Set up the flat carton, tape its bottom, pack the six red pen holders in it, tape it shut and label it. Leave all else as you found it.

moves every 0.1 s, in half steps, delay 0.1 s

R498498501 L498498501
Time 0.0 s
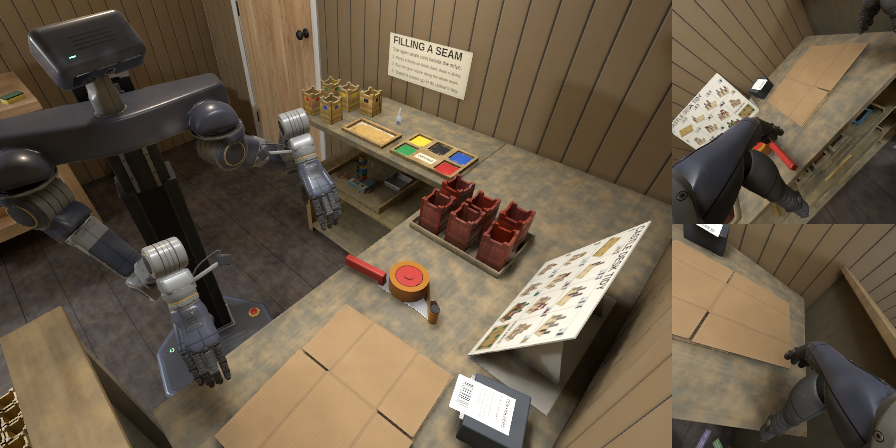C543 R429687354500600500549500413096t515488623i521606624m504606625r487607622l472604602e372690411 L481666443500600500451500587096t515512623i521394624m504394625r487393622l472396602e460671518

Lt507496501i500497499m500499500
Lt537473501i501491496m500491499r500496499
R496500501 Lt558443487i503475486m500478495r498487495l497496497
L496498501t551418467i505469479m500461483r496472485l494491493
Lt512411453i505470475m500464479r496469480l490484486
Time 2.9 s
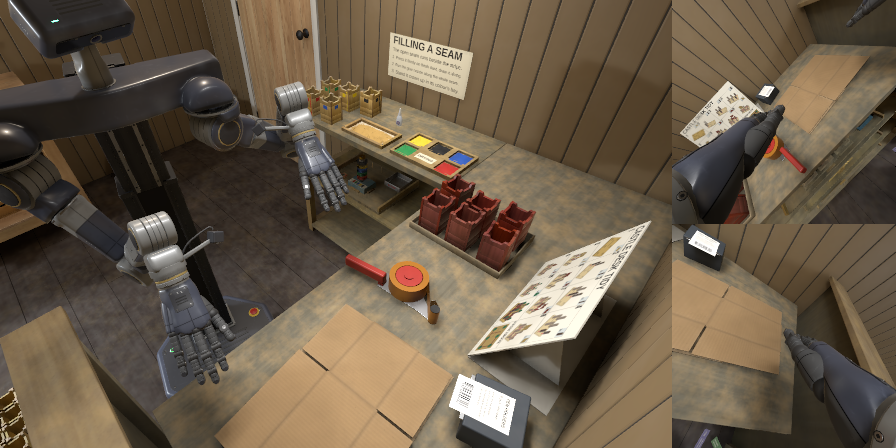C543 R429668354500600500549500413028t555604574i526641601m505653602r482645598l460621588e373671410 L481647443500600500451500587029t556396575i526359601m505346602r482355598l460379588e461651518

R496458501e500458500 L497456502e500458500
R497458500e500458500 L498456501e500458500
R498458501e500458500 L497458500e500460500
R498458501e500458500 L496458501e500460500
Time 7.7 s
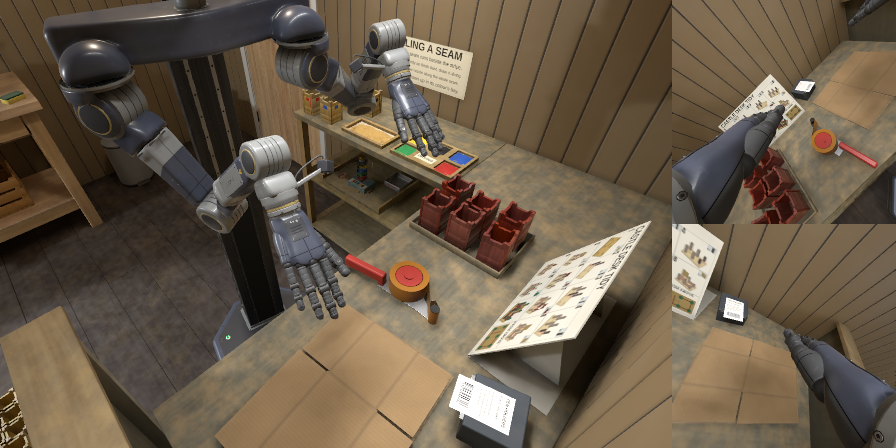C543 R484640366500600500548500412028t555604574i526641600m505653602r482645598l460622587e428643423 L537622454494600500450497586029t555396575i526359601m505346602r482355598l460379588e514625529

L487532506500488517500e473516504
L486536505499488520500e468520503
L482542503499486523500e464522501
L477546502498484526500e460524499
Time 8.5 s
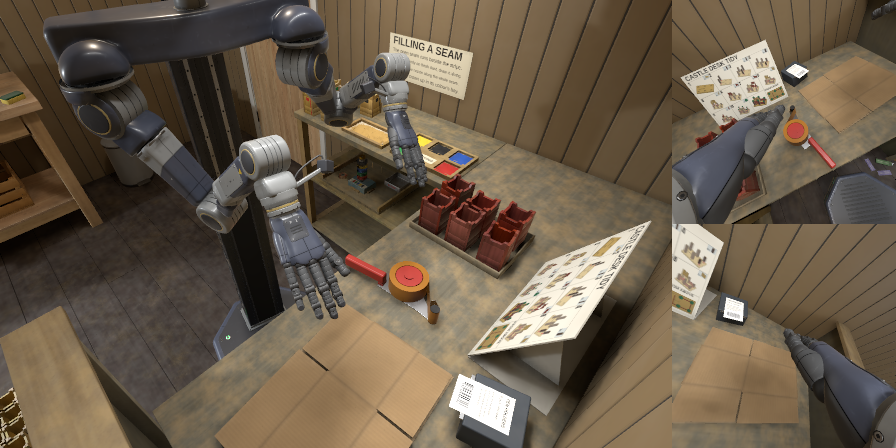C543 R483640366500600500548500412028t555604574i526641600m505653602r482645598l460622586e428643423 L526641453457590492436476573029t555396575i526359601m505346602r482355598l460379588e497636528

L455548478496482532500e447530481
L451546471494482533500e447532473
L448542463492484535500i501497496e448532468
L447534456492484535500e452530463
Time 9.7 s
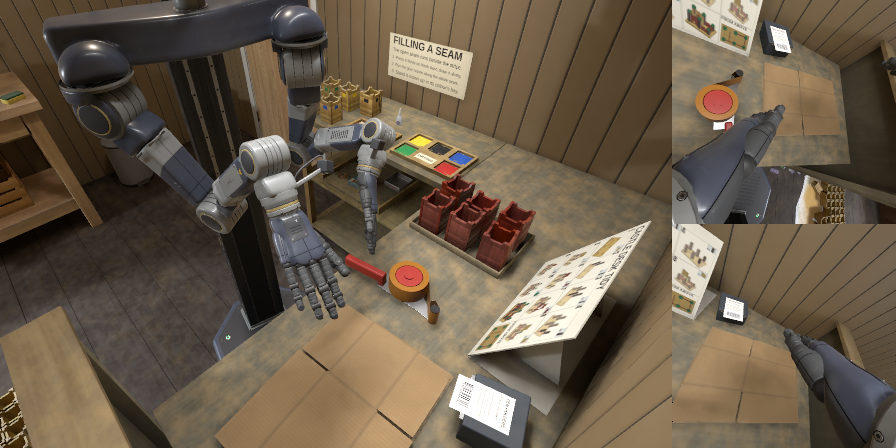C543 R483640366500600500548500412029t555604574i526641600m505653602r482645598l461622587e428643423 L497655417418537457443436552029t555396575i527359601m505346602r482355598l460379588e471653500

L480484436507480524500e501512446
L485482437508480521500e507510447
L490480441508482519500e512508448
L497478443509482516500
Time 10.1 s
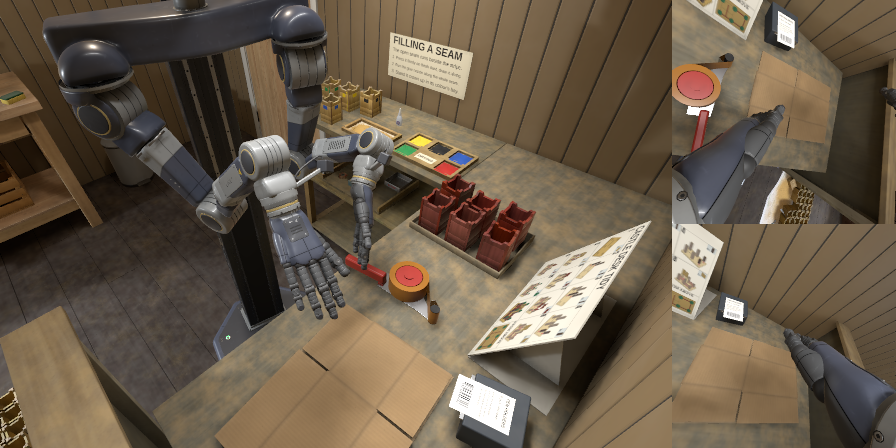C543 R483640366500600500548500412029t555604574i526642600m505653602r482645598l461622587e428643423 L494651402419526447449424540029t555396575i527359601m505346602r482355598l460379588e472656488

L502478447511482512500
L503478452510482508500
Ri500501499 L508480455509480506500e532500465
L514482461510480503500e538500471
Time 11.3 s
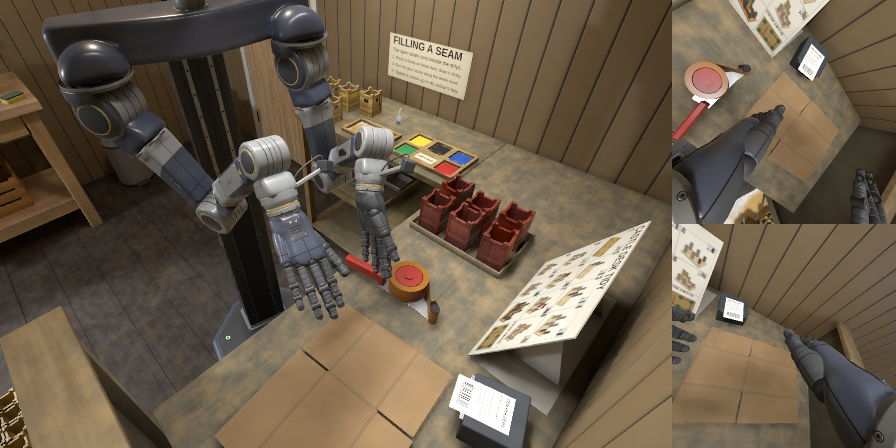C543 R483640366500600500548500412027t555604574i526639602m505653602r482645598l461622587e428643423 L507643380446536424444417500029t555396575i527359600m505346602r482355598l460379588e494654472

R498498501 L519500496507488495500e527492496
L515500497505488497500e523492498
L513500498504490495500e520494498
L510500500502492496500e516496499
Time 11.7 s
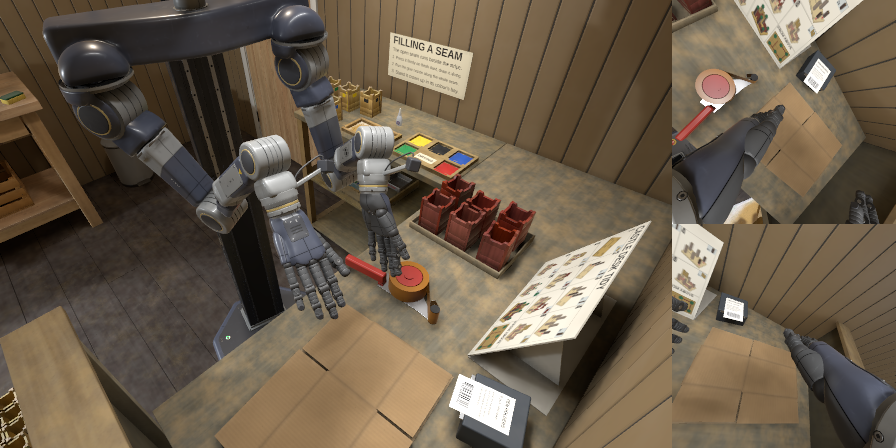C543 R484640366500600500548500412028t555604574i526640601m505653602r482645598l461622587e428643423 L512643379454541421442419492029t555396575i527359600m505346602r482355598l460379588e499653472

L506498501503494498500e512496499
L503498500e508496497
hold
hold
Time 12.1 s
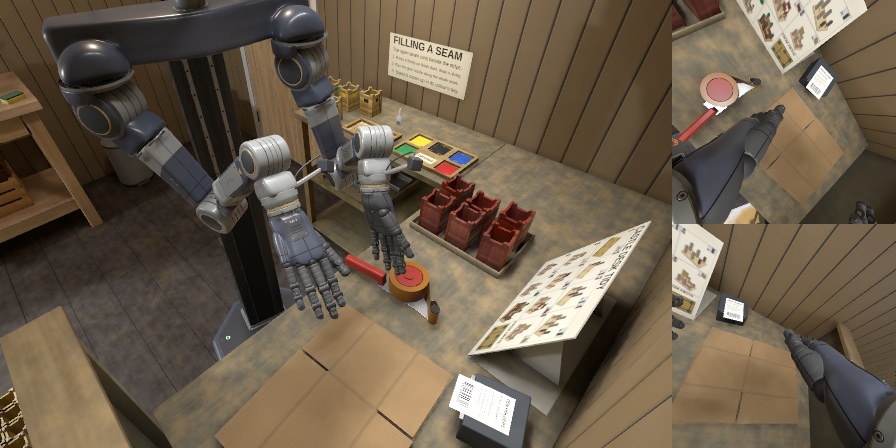C543 R484640366500600500548500412028t555604574i526640601m505653602r482645598l461622587e428643423 L513644379457543420441420489029t555396575i527359600m505346602r482355598l460379588e501652471

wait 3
L494498502
hold
hold
R490494490505506497500 L497492502
R483490475511512492500 L497486502
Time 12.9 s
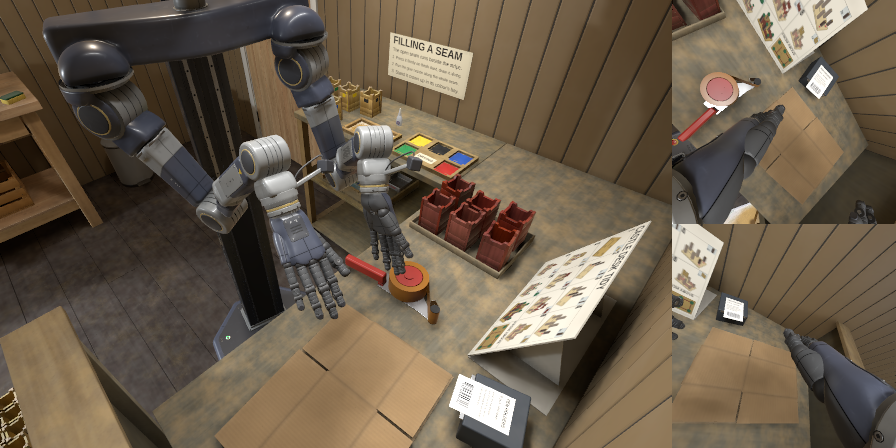C543 R483639365500600500547500412028t555604574i526640601m505653602r482645598l461622586e429643422 L513643379457543421441420489029t555396575i527359600m505346602r482355598l460379588e501652471

R475486457519520489500 L497478500
R467484445524526486500 L497474500
R463488436527530483500 L497476500
R459498431529532482500 L497484502
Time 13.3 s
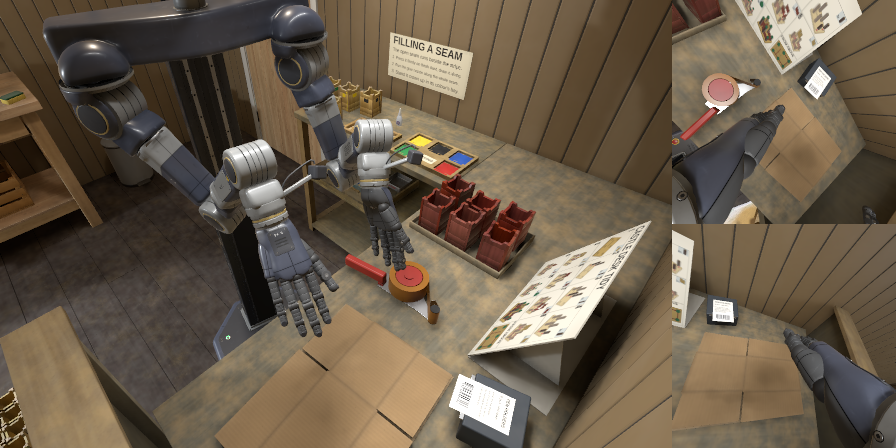C543 R478637356511598515532511406028t555604574i526640601m505653602r482645598l461622586e433637416 L513639379457543420441420489029t555396575i527359600m505346602r482355598l460379588e504651469

R456516431531532481500 L497504502
R457534432531534481500 L498522501
R457550432529534482500 L497538502
R459562434529532482500 L497550502
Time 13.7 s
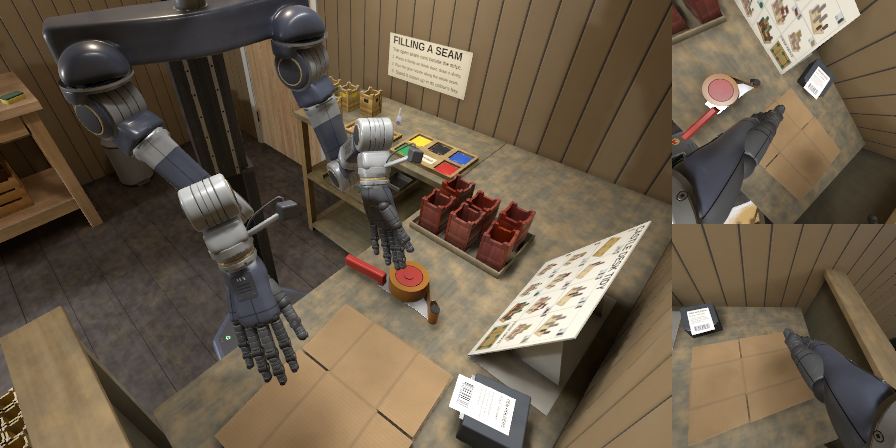C543 R471641341530590533511531406028t555604574i526640601m505653602r482645598l460622586e434634407 L513641379457543421441420489029t555396575i527359600m505346602r482355598l460379588e501652471

R462576439527530483500 L497564502
R465586444526528484500 L498574501
R466594448522526487500 L498584501
R467598452521526488500e482498471 L500588503
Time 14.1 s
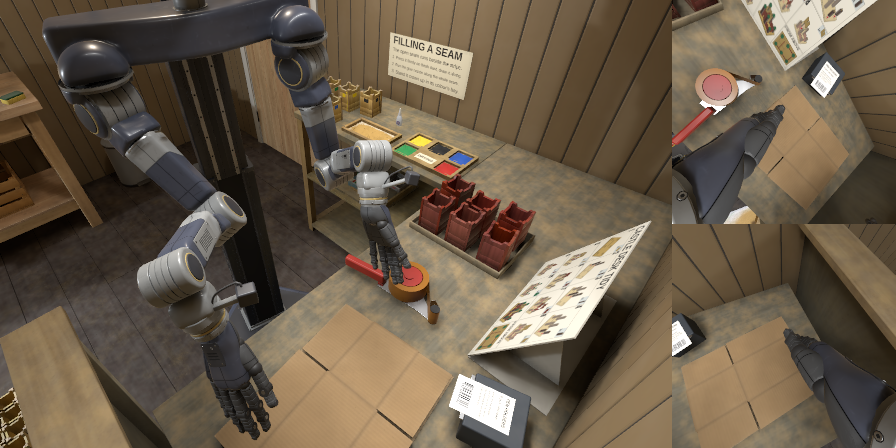C543 R464658327548576543496551414028t555604574i526640601m505653602r482645598l460623586e431633400 L513656379457543421441420489029t555396575i527359600m505346602r482355598l460379588e490655478

R470596457521524488500 L498586504
R475588461518522490500 L500578503
R481568469513516494500 L500560503
R486544480508510494500 L500540503
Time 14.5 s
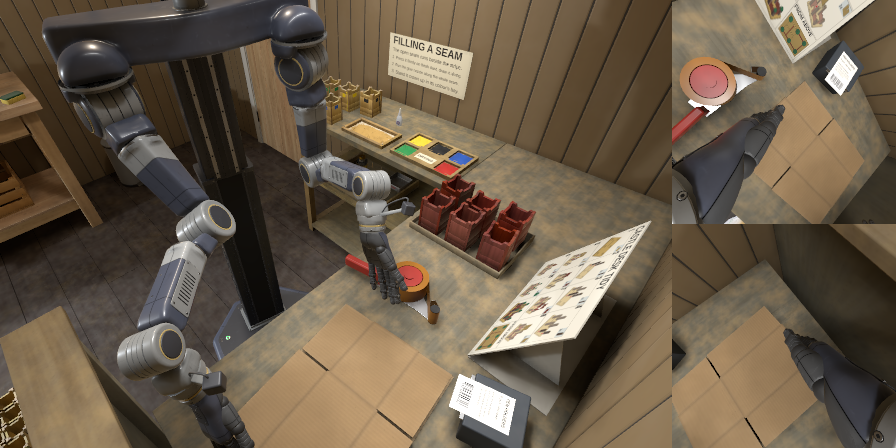C543 R459678318562565545487564424028t555604574i526640601m505653602r482645598l460623586e426632393 L513674379456542421441420489029t555396575i527359600m505346602r482355598l460379588e481656482

R491520491503506498500 L500520503
R497504500
R500498503l499501498
L498498501
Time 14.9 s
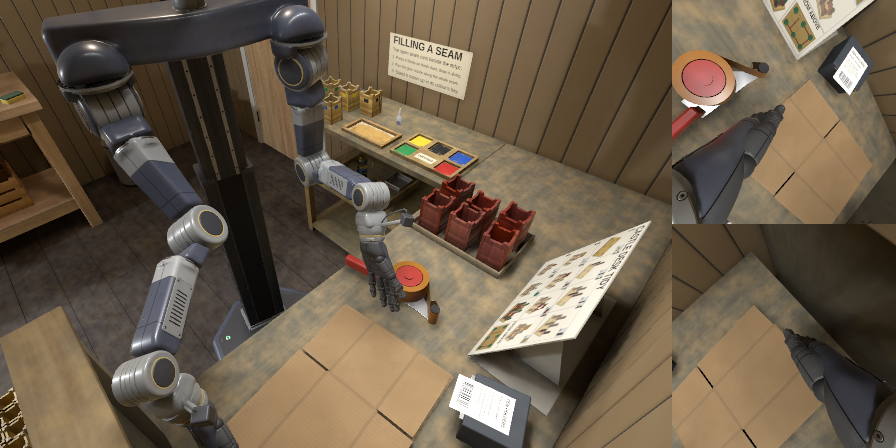C543 R458683316564562544486567427028t555604574i526641601m505653602r482645598l460623586e425632391 L513678379457543421441420489029t555396575i527359600m505346602r482355598l460379588e480656483

hold
Ri500503496l500502498
hold
L501498502
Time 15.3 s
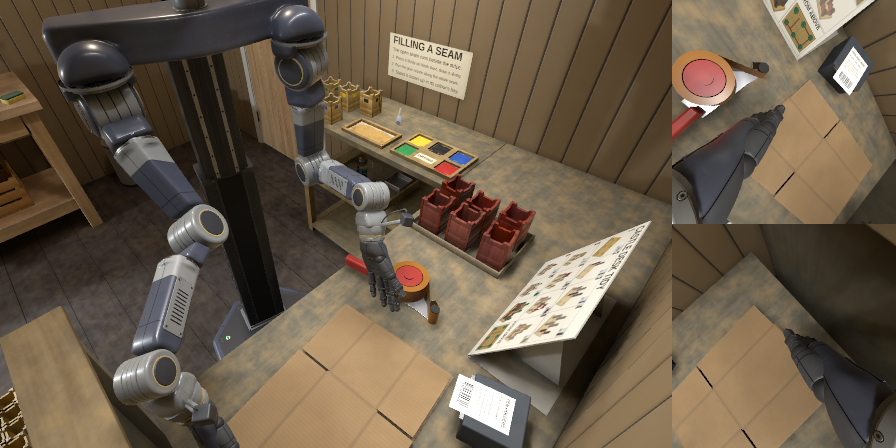C543 R458683316564563544486566427028t555604574i526641601m505653602r482645598l460623586e425632391 L513678379457543421441420489029t555396575i527359600m505346602r482355598l460379588e480656482

Rl500502498
hold
hold
R497506502l500499501 L498508501
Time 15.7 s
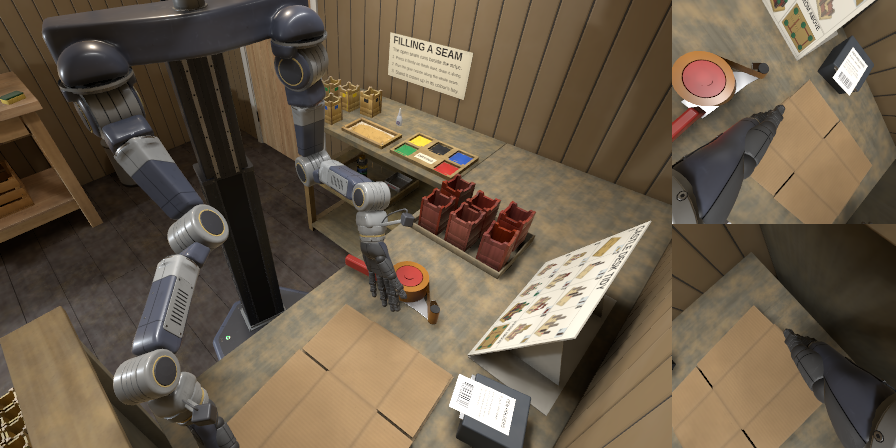C543 R458683316564563544486566426028t555604574i526641601m505653602r482645598l460625583e425632391 L513678379457543421441420489029t555396575i527359600m505346602r482355598l460379588e480656482

R496514501 L496518501
R496526501 L496528501
R497536500l500499501 L496536501
R497540500 L494540499
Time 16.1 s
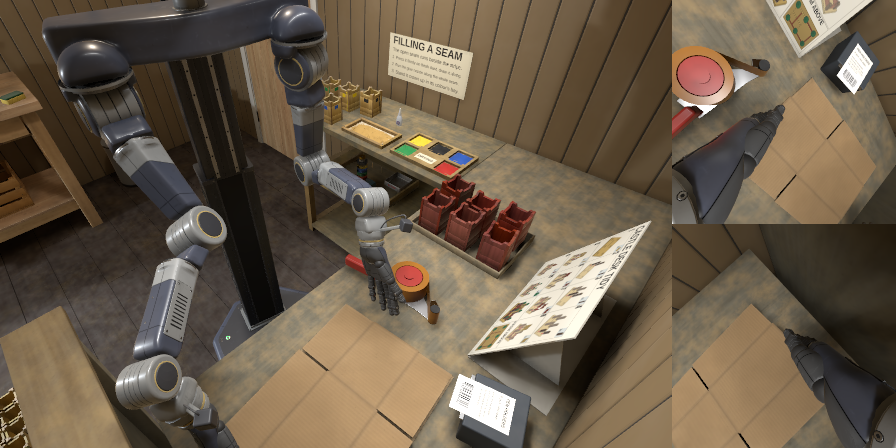C543 R457688315564563544486566427028t555604574i526641601m505653602r482645598l460623585e423633391 L512684379457543421441420489029t555396575i527359600m505346602r482355598l460379588e479656483

R494538499 L494540499
R496530501 L496532501500498500500
R496520501 L497520502
L497508502
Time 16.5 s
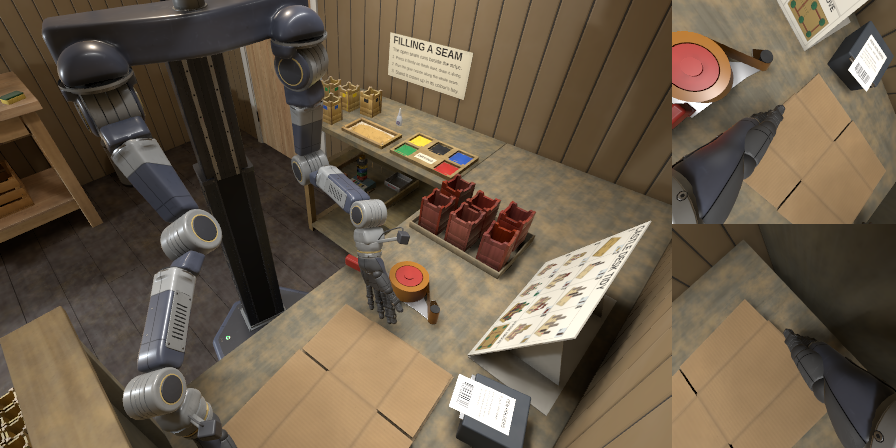C543 R456695315564563544486566427028t555604574i526641601m505653602r482645598l460623585e421633390 L511691378457542420441420489029t555396575i527359600m505346602r482355598l460379588e477656484

L500502503
hold
hold
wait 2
R500502503 L498502501
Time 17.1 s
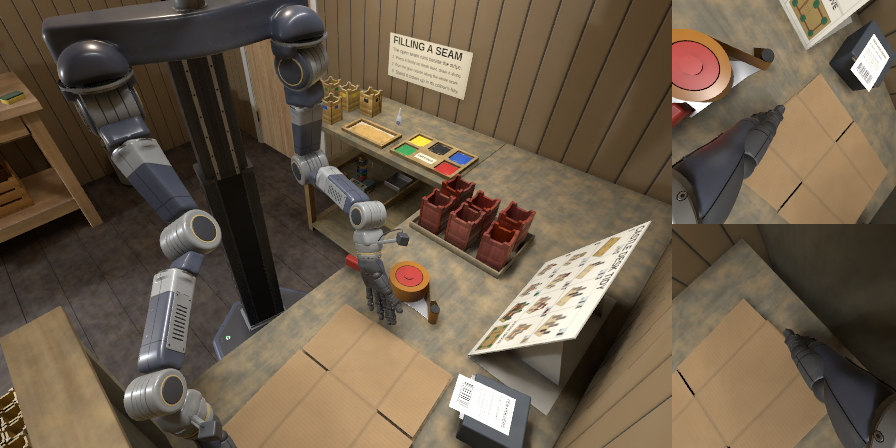C543 R456695315564563544486566426028t555604574i526641600m505653602r482645598l460623585e421633390 L512692378457543420441420489029t555396575i527359600m505346602r482355598l460379588e477656484

R500506503 L498506501
R498510501 L498508501
R498510501 L500510503
R498508501 L500510503
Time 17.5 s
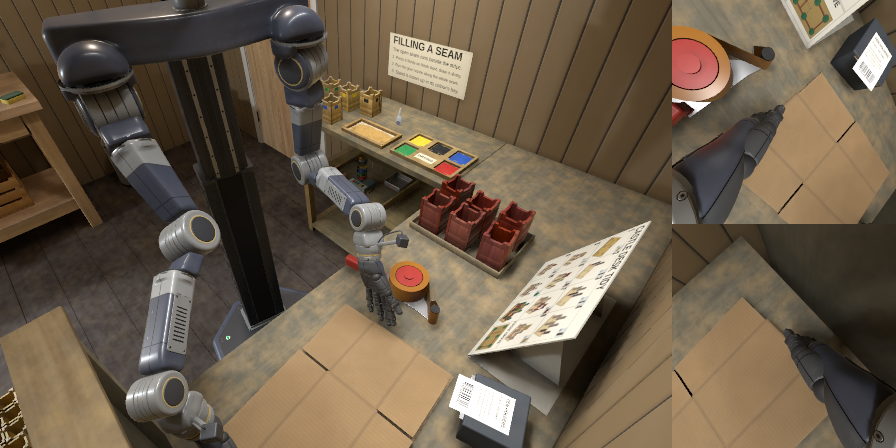C543 R456698315564563544486566427028t555604574i526641600m505653602r482645598l460623585e421633389 L511694378457543420441420489029t555396575i527359600m505346602r482355598l460379588e477656484

R500510503 L500510503
R500510503 L500512503r500499498
R498496501 L498498501m499500500r500499498
R500492500
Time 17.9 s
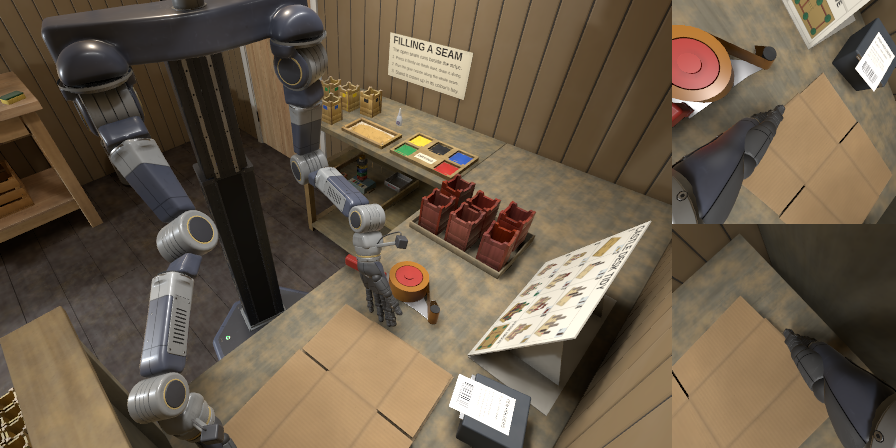C543 R456699315564563544486566426028t555604574i526641600m505653602r483645598l460623585e420633389 L511694379458544421441420488029t555396575i527359600m505347602r483356598l460379588e477656484

Lr499499499
hold
Lr500500501
hold
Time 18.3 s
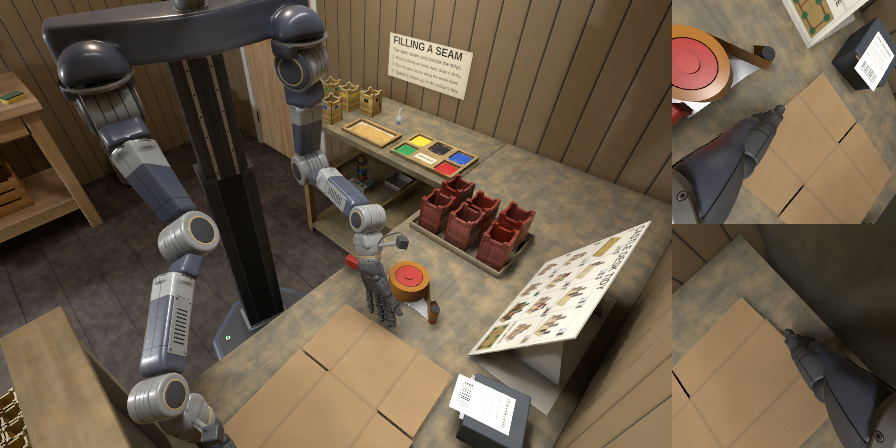C543 R456698315564563544486566426028t555604574i526641600m505653602r483645598l460623585e421633389 L512694378457543420441420488029t555396575i527359600m504347602r483355597l460379587e477656484

R500498503
Lr499500499
R502498503 Lr499500500
R503498505 L498498501r500502501
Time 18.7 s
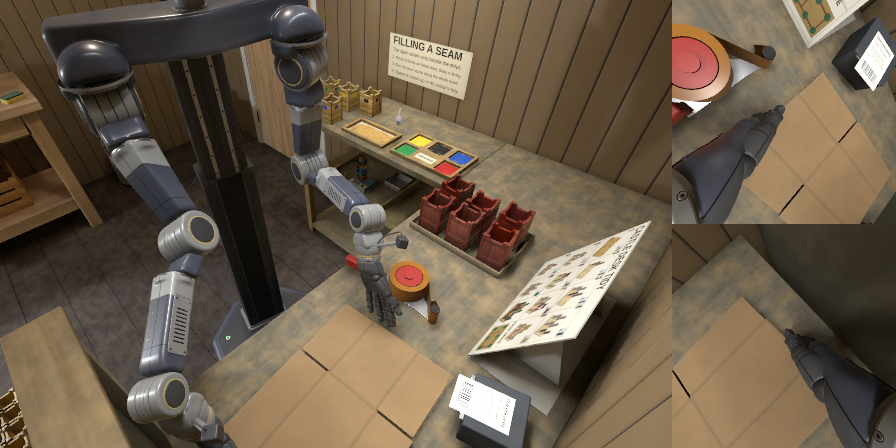C543 R457698315564563544486566426028t555604574i526641600m505653602r483645598l460623585e421633389 L511694378457543420441420488029t555396575i527359600m504347602r482355597l460379587e477656484

R503498508 L494498499497500500500r500500499
R505498511499500498500 L492498496r500500499
R509498513 L491498494r500499499
R508498514 L493498493
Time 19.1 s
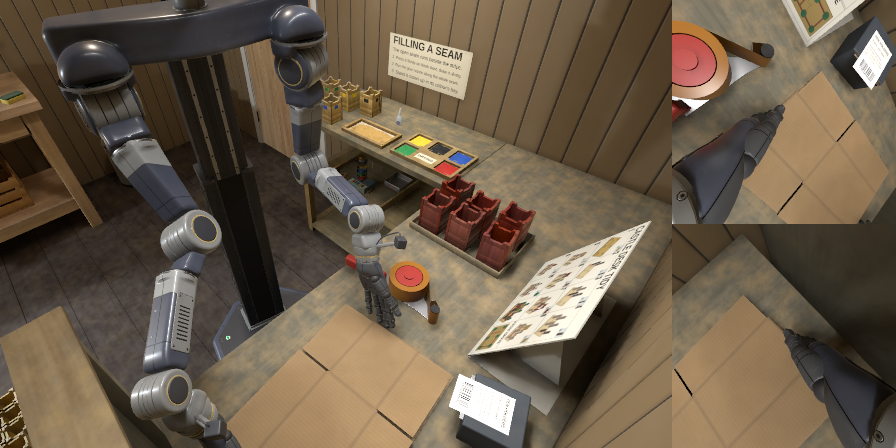C543 R458698317564563544486566426028t555604574i526641600m505653602r483645598l460623585e421634391 L510694377458542420441420489029t555396575i527359600m504347602r482355597l460379587e477656484

R503498515500502500500 L494498495500502500500
R497500519500506500500 L499498498500506500500
R491498526500510500500 L503498500500510500500
R482498534500512500500 L507500503500514500500
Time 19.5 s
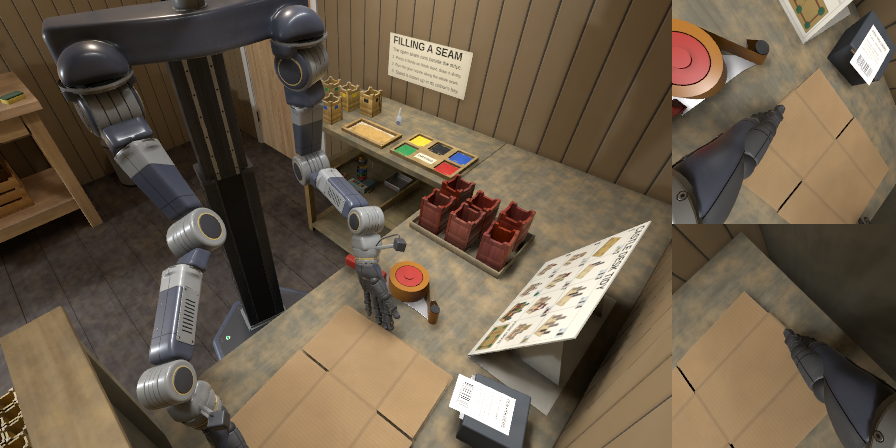C543 R458698320566563541483566427028t555604574i526641600m505653602r483645598l460623585e422638397 L510694376454542422441420492029t555396575i527359600m504346602r482355597l460379587e479656483

R478500538502516499500 L508500504500516500500
R475500542502518499500 L510498503500518500500
R477500543500518500500 L510498503500518500500
R477500543500518500500 L510498503500518500500
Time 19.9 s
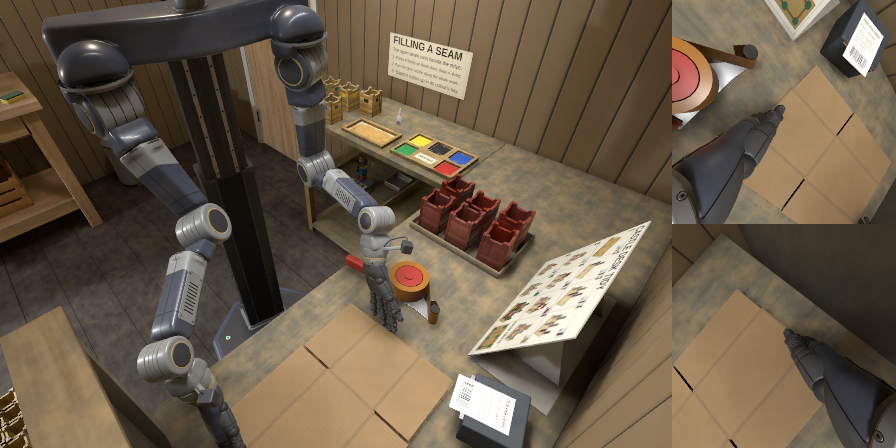C543 R453698329571563532473566430029t555604574i526641600m505654601r483645597l460623585e420645410 L512694377444542428440420499029t555396575i527359600m504346602r482355598l460379587e483656481

R477498543502518499500m499499501 L508500501500518500500
R478500545502518499500 L509498499499518498500
R479500544500518500500 L506500498500518500500
R478500542500516500500e468518552 L506500498500518500500
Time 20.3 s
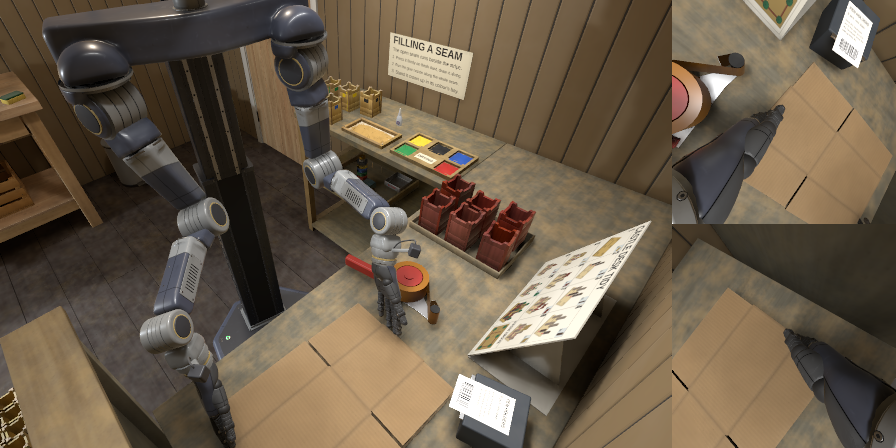C543 R448698337575563522463566434028t555604574i526641600m504653602r483645597l460623585e414650423 L513694377435543437440420507029t555396575i527359600m504346601r482355598l460379587e488656479

R480500538502516499500 L506498498500518500500m500501501
R482500530502514499500 L508498501500514500500
R480498521502508499500 L510500503498510501500
R480498509500504500500r499499500 L511498505
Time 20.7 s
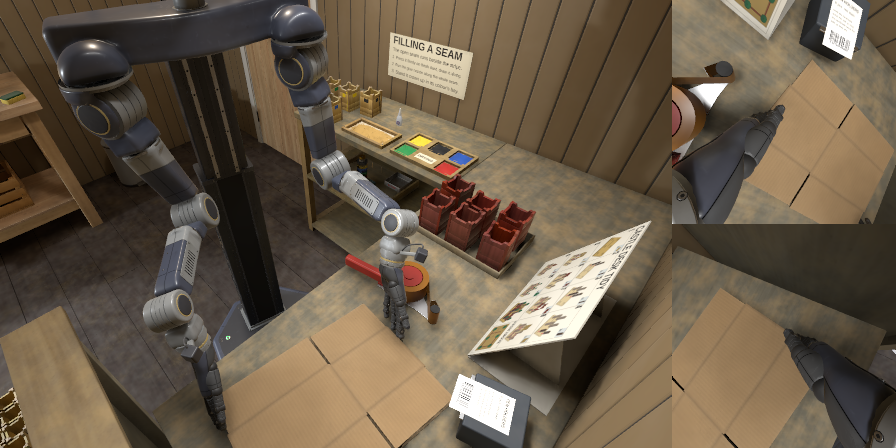C543 R444698343577563514457566438028t555604574i526641600m504653602r483645597l460623585e406653431 L515694377429542444442420514029t555396575i527359600m504347602r482355598l460379587e493655476

R483500500 L509498506500502500500
R489500498 L509498506
R492500499r500501500
L502500503
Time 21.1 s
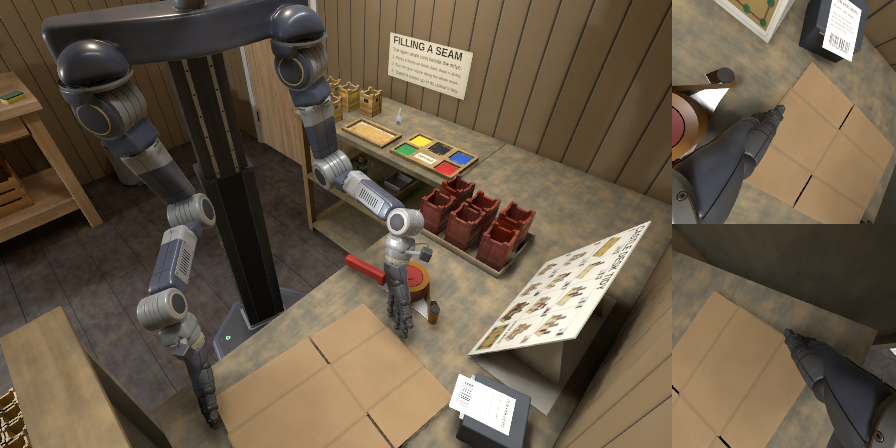C543 R441698343577563514457566439028t555604574i526641600m504653602r482645597l460623585e405654431 L517694378428542445442420515029t555396575i527359600m504347602r482355598l460379587e494654476

hold
hold
R504498495500498500500r500500499 L500498500500498500500
R511498485500494500500r500501499 L499498498500494500500
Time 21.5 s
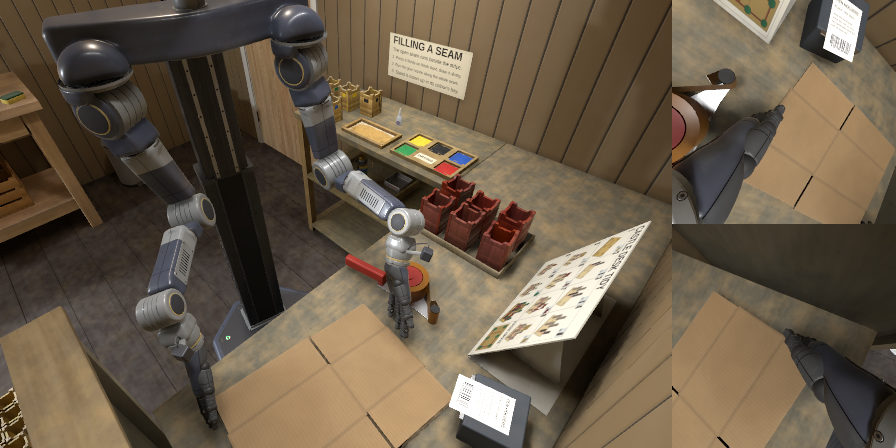C543 R442698342577563514457566438028t555604574i526641600m504653602r482645598l460623585e406653430 L517694378428542444442420514029t555396575i527359600m504347602r482355598l460379587e494654476

R519500472500490500500r501500500 L499498496500490500500
R524500461500488500500i500500499r500499500 L499500496500486500500
R526498457500486500500r500499500 L500500493500486500500
R527498462499486498500r500500499 L498500494500486500500
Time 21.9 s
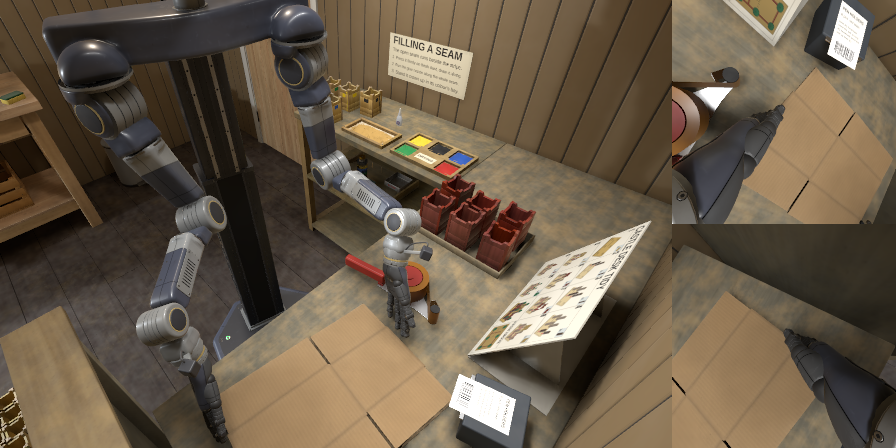C543 R447698335575562522463567435027t555604574i526640602m504653602r482644598l460623585e416649420 L518694376434542438441420509029t555396575i527359600m504347602r482355598l460379587e492655477

R524498471497490500500i501504495r500501500 L495498493499488498500
R522498482498492501500 L492498496500492500500
R517498496 L489498495
R513498505r500500499 L489500495500498500500
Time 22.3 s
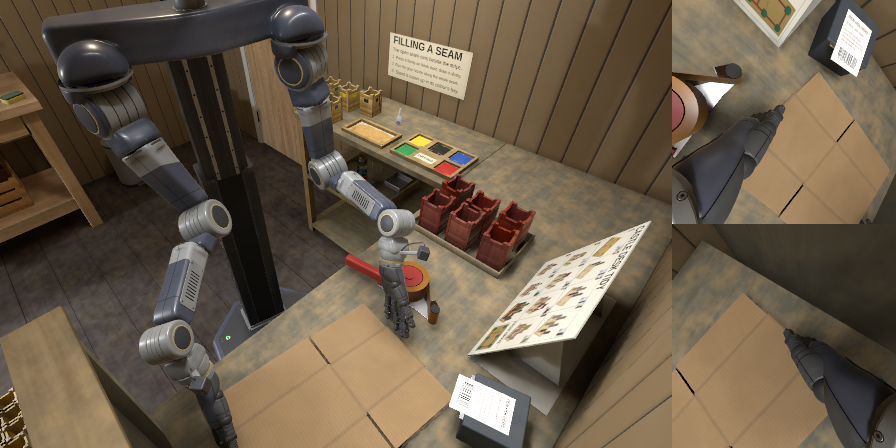C543 R452698330573563526468566432028t555604574i527640601m504653602r482646597l460623585e420646414 L517694374438542434440420505029t555396575i527359600m504347602r483355598l460379587e490655477

R511498509i500503496r500501498 L490500497
R506498513 L492498499
R500498517500504500500r500501499 L493498500500504500500
R494500523502506499500 L491498501498508501500
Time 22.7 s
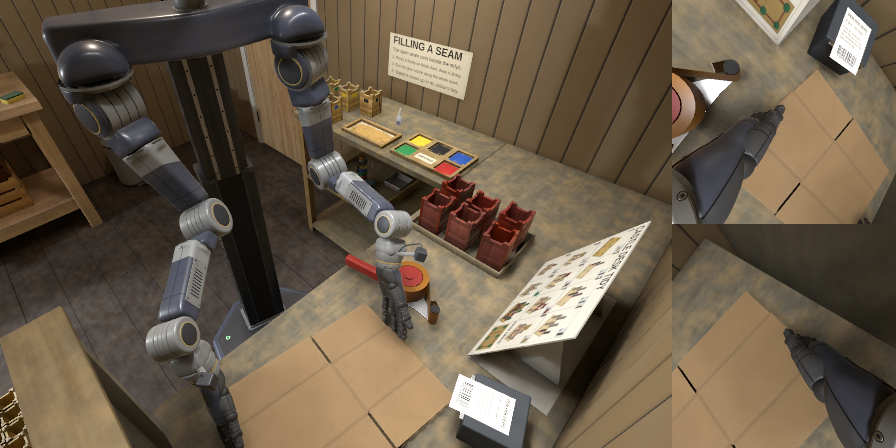C543 R453698333573563525466566433028t555604574i526641601m504654601r482645597l460623585e419647417 L516694374438543434440420505029t555396575i527359600m504346601r482354596l460379587e490655477

R489500530500508497500 L492498503498510501500
R485500535500510497500m501499501r500500499 L495500506498512501500
R484500536502512499500m501498502r500499501 L495500506498512501500m500502503r500502503
R482500537502512499500m501498503r500498501e471514539 L493498505500512503500m500503503
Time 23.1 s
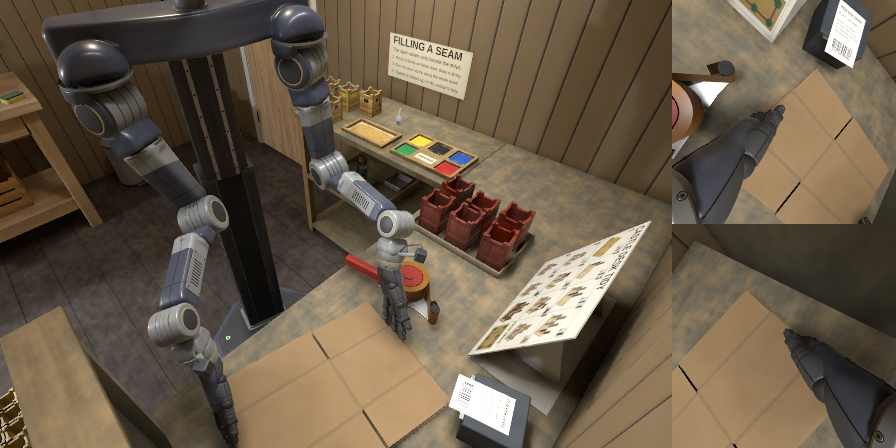C543 R450698339575563519461566436029t555604574i526641601m505655600r483646596l460623585e413651425 L515694375433543439440421510030t555396575i527359600m504345600r483353595l460379587e491655477

R482500534502510499500m500498503 L493498505500512503500m500503504
R483500531502510499500m500498503r499499500 L495500506500512503500m500503503r499502502
R484500523500508497500m500498502r499499499 L496500505500510503500m500503504l500498497
R483498514500504497500m500498502r499500498 L499500506m499503504
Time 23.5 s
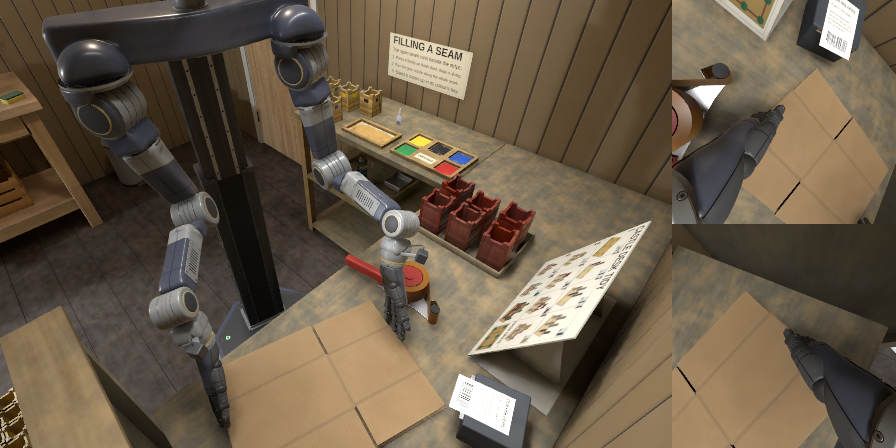C543 R446698344577563513457566438028t555604574i526641601m505653603r483645598l460623585e405654432 L515694376429543445441420514029t555396575i527359600m505346601r483354596l460379587e493654476

R485498506502502499500r499501496 L503500505m499503504r499503503
R486500500m500500499r499503495 L506500505498502501500m499503503r499503503
R487500499m499501498r500503495 L508500504m499504504r500501501
R492500499r501500500 L505500504r501499499
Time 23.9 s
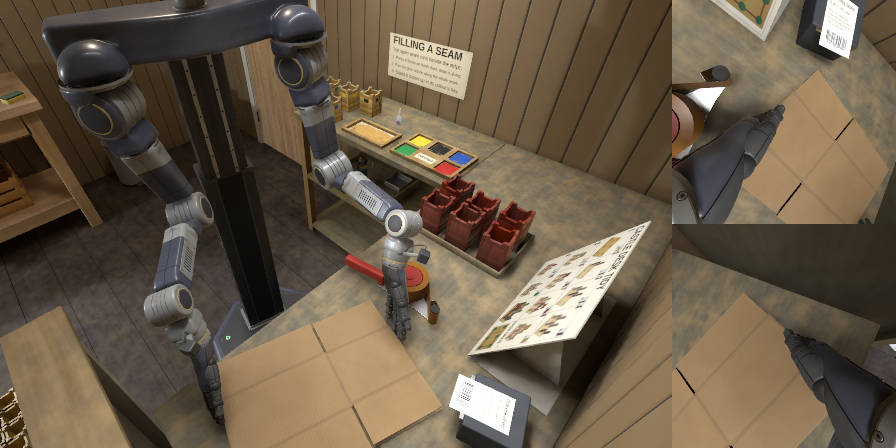C543 R444698345577562513456566439027t555604574i526641601m505652603r482646595l460623585e403654433 L516694377428542446442420516027t555396575i527359600m504349605r482357599l461379587e494654476

Rr501499503 Lm499501500
Rr500498503 L500498503m500499499
Lm500497496r500499499
hold
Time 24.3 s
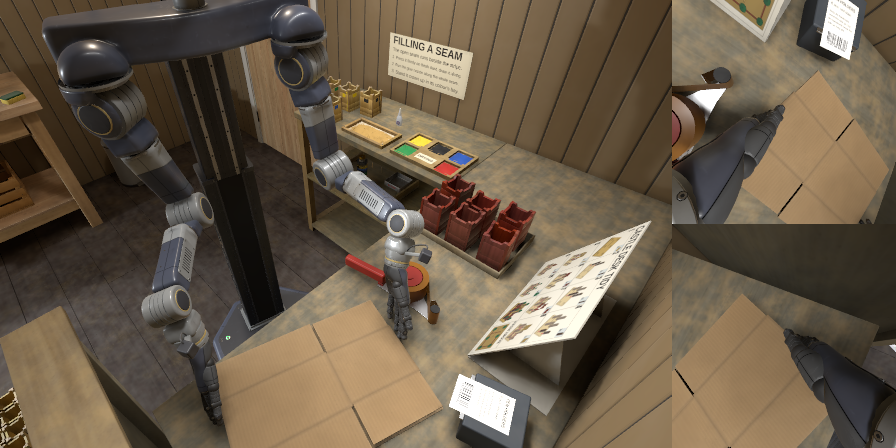C543 R443698344577562513456566439028t555604574i526641601m504653602r483644599l460623585e403654433 L516694377427542446442420516028t555396575i527359600m504349604r483355598l461379587e494654476

Rr500499500 Lm500498498
R497496500503500493500r500499500 Lm500499499
R496492498505500487500r500503496 L496500501
R493488497508498480500 L494500502500498500500
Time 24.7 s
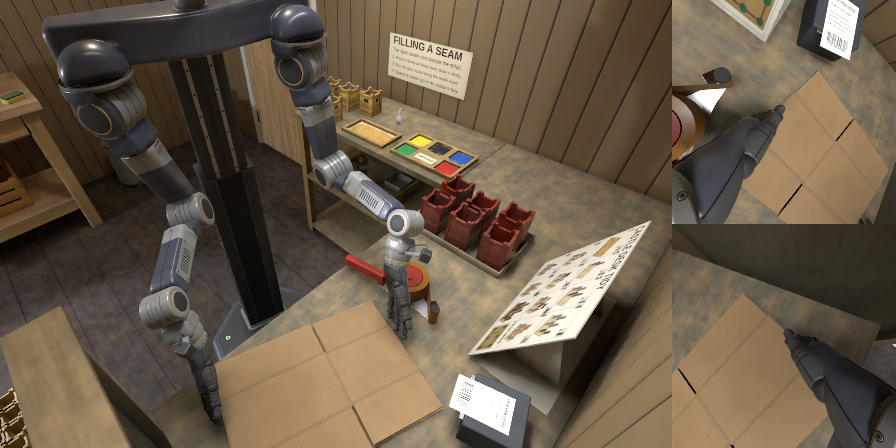C543 R443697344580558514460570441028t555604574i526641600m504653602r483640604l460623585e404654432 L516694377427542445442420516029t555396575i527359600m504347602r483355597l461379587e494654476

R492484496512498475500r500505493 L494500502
R488484494514498471500r500504494 L494500502500498500500
R485484493514498468500r500504494 L496502501
R487488495512500475500 L494506499r498501501
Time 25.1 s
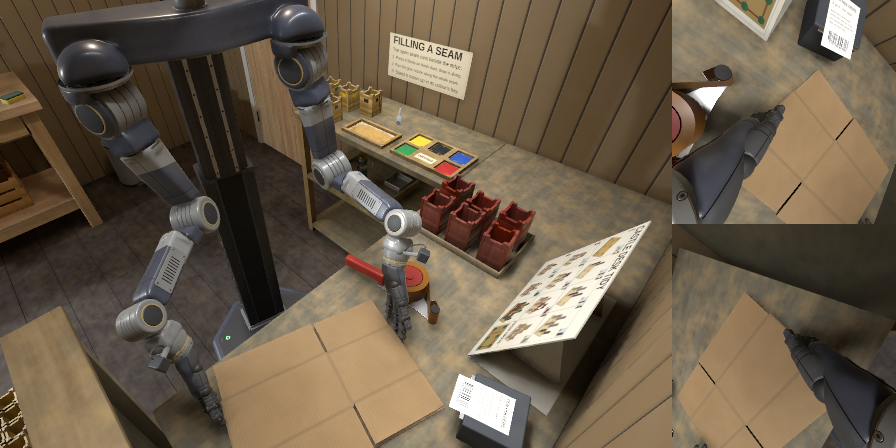C543 R441693343590539520477582448028t555604574i526641600m504653602r483644599l460623585e410652425 L516694377429543444441420515029t555396575i527359600m504347602r483355597l461379587e493655476

R492492499507500483500r500503495 L492508499500500503500
R502494503503500490500r500502496 L489510498497500510500
R513496505501500494500r499502496 L486510498493500515500
R521498510m501499502r499501496 L482510495490502521500
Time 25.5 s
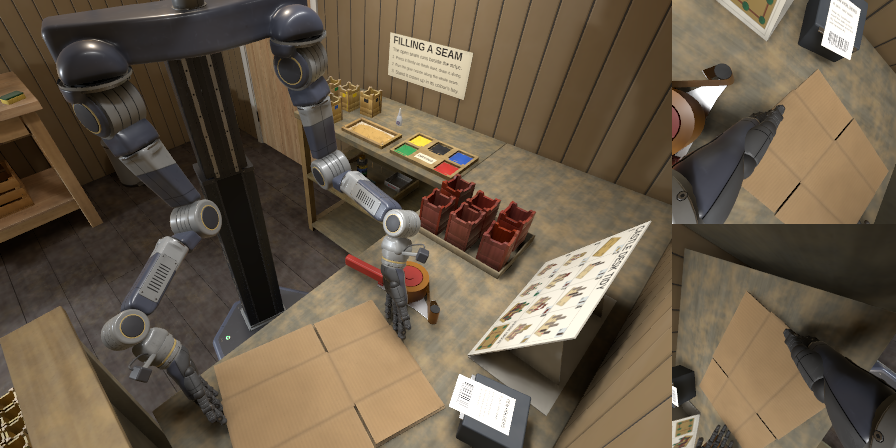C543 R441692343593530521483585451029t555604574i526641600m504655600r483646596l460623585e411651423 L515694377429541443442420515030t555396575i527359600m505345600r483353595l461379587e493655476

R527498510m501499502r500498500 L478510493489504530500
R530496511m501496505r500498499 L473510492487504534500m500502503r496504505
R531492513m500494508r499498500 L470510492487506534500m499505507r495505506
R530486511m500491511r499495505 L470514492487508531500m498508510r494506508
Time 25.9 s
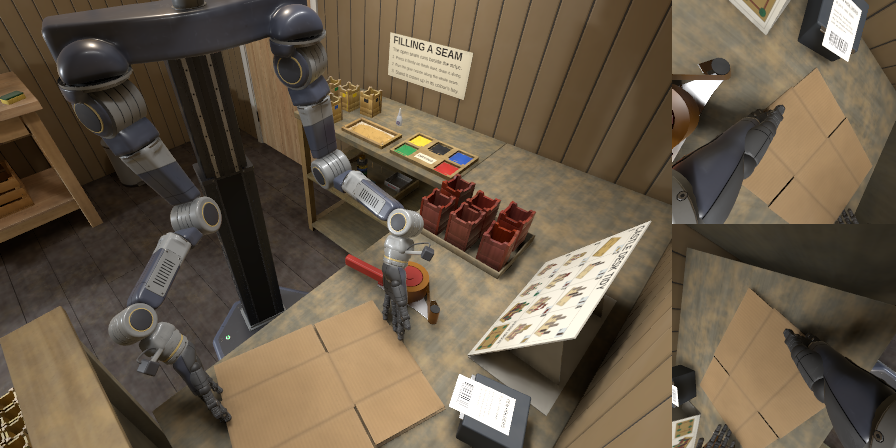C543 R444691344593532520481584450032t555604574i526641600m505661591r483652585l460623585e410652426 L515692376426531440450415518032t555396575i527359600m506339592r485348587l461379587e493654476

R526480509m500490514 L468516493489508530500m498510513r494509511
R525472507m500486518r499493510 L469518495m498512515r494510513
R525466507m500487517r499492512e518494495 L469520495m497513516r493512515
R526458509r499491513 L472520495m497514517r493513516
